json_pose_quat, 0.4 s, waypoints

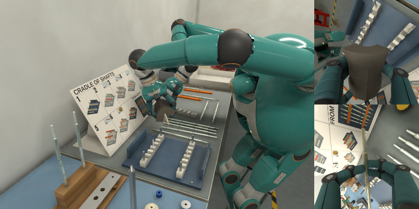R 489 -107 124, 61 6 -79, -79 -1 -61, 2, tips 0 -11 128, 12 9 129, -12 9 130. L 497 89 173, -40 0 -92, 92 0 -40, 25, tips 0 22 146, 12 -20 147, -12 -20 147. Base. Camera 633 771 554, -13 -89 -43, -99 14 1
{"right": {"position": [0.489, -0.107, 0.124], "rotation": [0.247, -0.678, 0.660, -0.208], "gripper": 0.002, "thumb": [0.000, -0.011, 0.128], "index": [0.012, 0.009, 0.129], "middle": [-0.012, 0.009, 0.130]}, "left": {"position": [0.497, 0.089, 0.173], "rotation": [0.144, -0.693, -0.691, 0.144], "gripper": 0.025, "thumb": [0.000, 0.022, 0.146], "index": [0.012, -0.020, 0.147], "middle": [-0.012, -0.020, 0.147]}, "base": [0.000, 0.000, 0.000]}

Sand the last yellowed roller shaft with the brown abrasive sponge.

{"right": {"position": [0.489, -0.108, 0.124], "rotation": [0.248, -0.678, 0.661, -0.207], "gripper": 0.000, "thumb": [0.000, 0.004, 0.116], "index": [0.012, -0.005, 0.122], "middle": [-0.012, -0.007, 0.118]}, "left": {"position": [0.498, 0.021, 0.158], "rotation": [0.144, -0.693, -0.692, 0.144], "gripper": 0.021, "thumb": [0.000, 0.020, 0.145], "index": [0.012, -0.018, 0.146], "middle": [-0.012, -0.018, 0.146]}, "base": [-0.001, 0.000, 0.000]}
